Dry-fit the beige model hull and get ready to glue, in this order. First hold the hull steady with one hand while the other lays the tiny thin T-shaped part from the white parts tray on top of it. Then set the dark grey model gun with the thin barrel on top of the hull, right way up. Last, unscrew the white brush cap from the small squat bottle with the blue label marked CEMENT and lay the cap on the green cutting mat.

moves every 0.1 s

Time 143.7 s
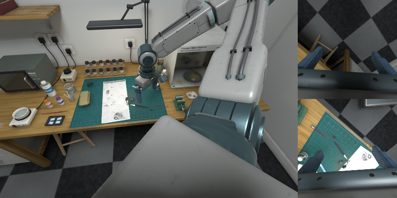C548 R496618364500600500439500420110e572514368 L329636286500600500439500421110e395615235

R501498499 L500499499
R501500499 L500501499
R501506498e496504500 L500506499e499506501
R501514498e497512500 L501514499e499515501
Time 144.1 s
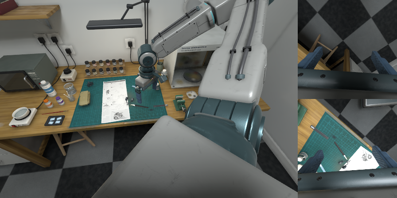C548 R496619364500600500439500420110e572514368 L329636286500600500439500421110e395615235

R501522498e496520500 L501522499e500522500
R500528499e493521502 L500528499e500525500
R501530499e492522502 L500530499e500526499
R500527499e494522501 L500528498e500526500
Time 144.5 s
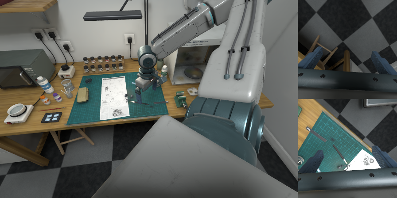C548 R496620364500600500439500420110e571512369 L329638286500600500439500421110e396614234

R501523499e497523500 L500524498e499525500
R501523499e497522500 L501524498e499524500
R501522499e497522500 L501523499e499523501
R501523499e497522500 L500523499e499523501
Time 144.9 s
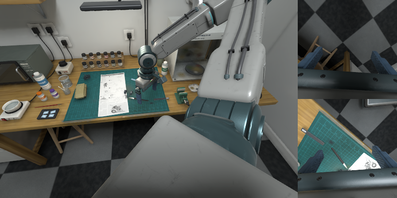C548 R496620365500600500439500420110e571512369 L329638286500600500439500421110e396614234

R501523499e497522500 L500523499e499523501
R501522498e497522500 L500522499e499523501
R501520498e499522499 L500520499e499523501
R501514498e502521498 L500515499e498520502
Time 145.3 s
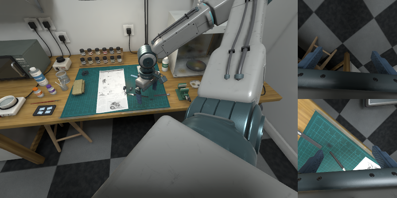C548 R496619364500600500439500420110e571512369 L329637286500600500439500421110e396614234

R500507499e501512499
hold
hold
hold
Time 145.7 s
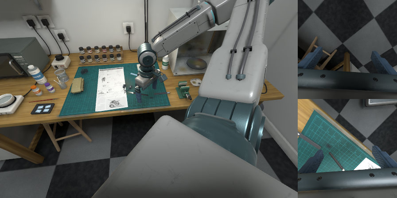C548 R496618364500600500440500420110e572513368 L329636286500600500439500421110e395614235

hold
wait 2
R501499499
R501499500501500501500
R501499502502500501500
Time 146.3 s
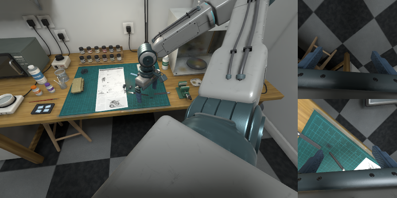C548 R496618365499600500439500420110e573514368 L329636286500600500439500421110e395615235

R501500504503500502500
R501500507503500503500 L501499499
R500501508504500504500
R500501510505500505500
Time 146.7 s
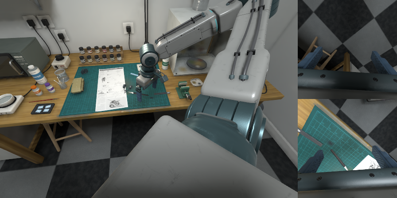C548 R496619368495600504439501420110e578521368 L329636286500600500439500421110e395615235

R499501512507500505500
R497502513508501506500
R495502514508502506500
R493502514508502507500e521562492
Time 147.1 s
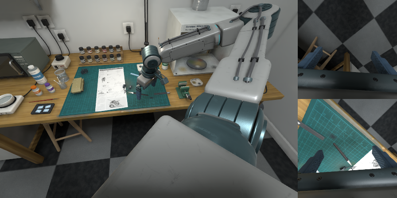C548 R494620373488598513438503421110e586536367 L329636286500600500439500421110e395615235

R492501514509503508500e518573492
R490502514509505508500e514580488
R489501514510506508500
R486500512509507508500
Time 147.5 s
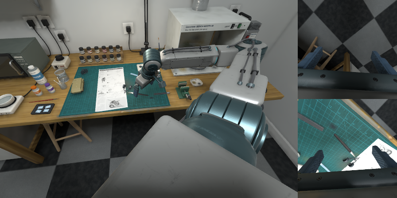C548 R490621378480595525433505426110e591562364 L329636286500600500439500421110e395615235

R484498510509508508500
R484498509508508508500
R484497508507509508500
R484496506506509507500
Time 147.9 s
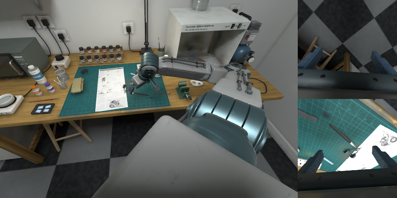C548 R484621382474590536425505434110e588585359 L329636286500600500439500421110e395615235

R484496504506509507500
R485496503505508506500
R486495501504507505500
R488495500502507504500
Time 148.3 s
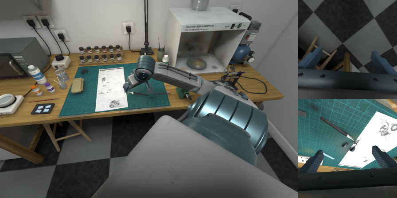C548 R478620383472586543419502442110e579604354 L329636286500600500439500421110e395615235

R491496499502506504500
R493496499501505503500
R496497499501503502500
R497497499
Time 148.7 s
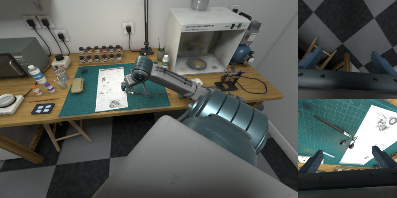C548 R476619383471584546416500446110e573612352 L329636286500600500439500421110e395615235

hold
hold
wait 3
R501498498
R502497498
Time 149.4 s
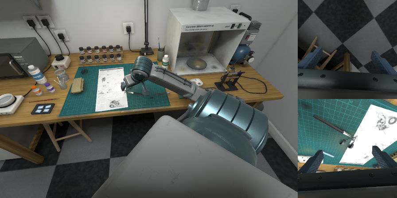C548 R476619383471584546416500446110e572613351 L329636286500600500439500421110e395615235

hold
hold
hold
R493500500 L503498503503497499500
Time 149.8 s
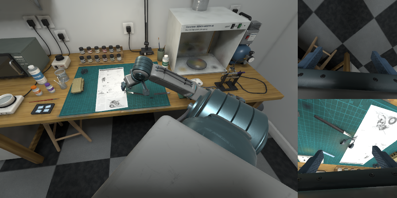C548 R476618383471584546416500446110e572613352 L329636286500600500439500421110e395615235

R485502503499501500496 L506498510505493498497
R471505507498503500500 L511497521510486495500
R458508511497504499492 L516497531514481493494
R447510513496504498500 L520495538517476490500
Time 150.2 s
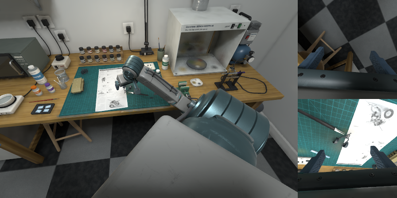C548 R465621386473586544414499449102e553627345 L333635295505599513455514412104e396615236

R441509513495504498497 L522494543519473488497
R439508513495505498500 L524493545520471485500
R439506513495505498496 L525492546519472483497
R438504514495505498500 L525491546519473481500
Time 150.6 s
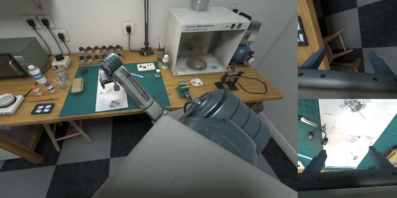C548 R443624391478589539411498454095e517635336 L342633312513591539492540409098e400617237

R438503515495505498497 L524491546518474479500
R438503515496505498500 L524491545518474477500
R439503515496505498497 L524491545517476476495
R439503515496505498500 L524490545516477474500
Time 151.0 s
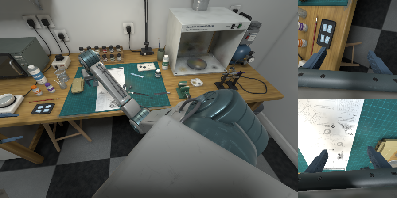C548 R421626397483592534408498460089e491629333 L350631328521575563533555423093e404619239

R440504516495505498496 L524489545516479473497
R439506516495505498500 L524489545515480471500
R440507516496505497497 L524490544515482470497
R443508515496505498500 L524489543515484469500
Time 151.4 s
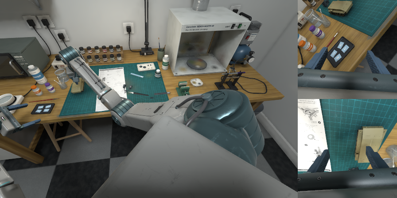C548 R399629402489595529406499466082e472614334 L359627345527553581569549446087e409620242

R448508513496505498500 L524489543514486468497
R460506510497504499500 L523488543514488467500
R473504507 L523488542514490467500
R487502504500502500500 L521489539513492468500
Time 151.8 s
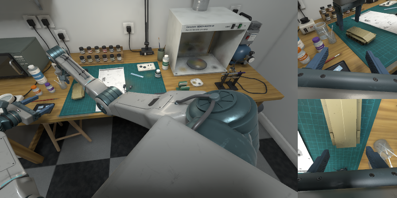C548 R385632405492596526405500469082e461598337 L367624361530526592590523464084e414620246

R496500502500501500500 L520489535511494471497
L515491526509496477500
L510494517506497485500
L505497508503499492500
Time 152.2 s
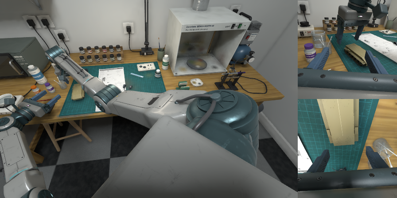C548 R384632406492596526405500470082e459596337 L372622370530508595595501470081e416618250

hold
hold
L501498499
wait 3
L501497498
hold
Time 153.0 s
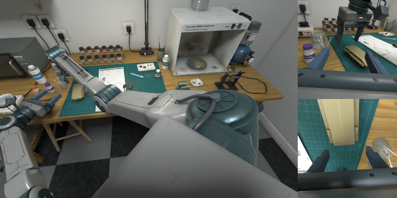C548 R384632406492596526405500470082e459596337 L372621371530507595595500469081e416617251

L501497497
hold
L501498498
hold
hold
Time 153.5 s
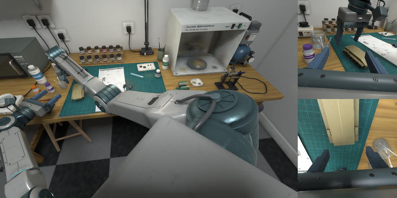C548 R384632406492596526405500470082e459596337 L372621370530507595595500469081e417617251

R502498495
R504499491
R507500483
R510501477
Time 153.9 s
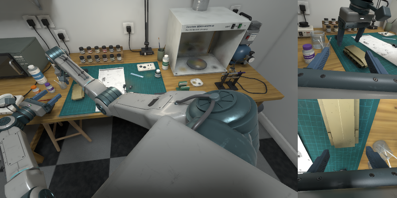C548 R385632403492596526405500470082e460599335 L372621370530507595595500469081e417617251

R513502472
R514504471
R511508476
R508511482
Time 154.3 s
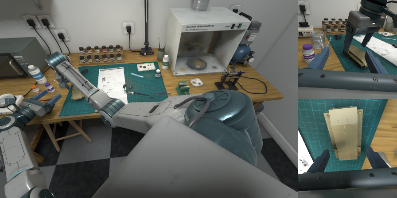C548 R389634394492596526405500470082e463610329 L372621370531507595595500469081e417617251

R504514490
R502514495
R501511498
R501507499
